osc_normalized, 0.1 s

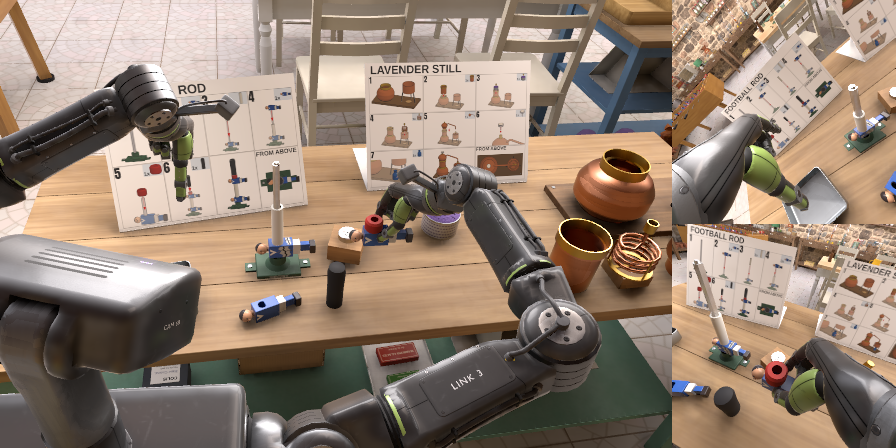R 519 -374 923, -5 45 -89, 99 13 1, 10, tips 15 30 124, 15 64 125, 7 45 63, -10 43 56, -22 42 50. L 525 -30 1052, 0 0 -100, -100 0 0, 72, tips 15 12 123, 15 -106 124, 6 -44 74, -10 -40 66, -21 -39 60. Base. Camera -266 -178 1609, 76 -11 -65, -9 -99 6

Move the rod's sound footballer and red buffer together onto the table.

[-0.025, -0.075, -0.121, 0.005, -0.001, 0.020, 1.00, 0.000, 0.000, 0.000, 0.000, 0.000, 0.000, 0.000, 0.000, 0.000, 0.000, 0.000, 0.000, 0.000, 0.000, 0.000, 0.000, 0.000, 0.000, 0.000, 0.000, 0.000, -0.49, 0.000, 0.000, 0.000, 0.000, 0.000, 0.000, 0.000, 0.000, 0.000, 0.000, 0.000, 0.000, 0.000, 0.000, 0.000, 0.000, 0.000, 0.000]
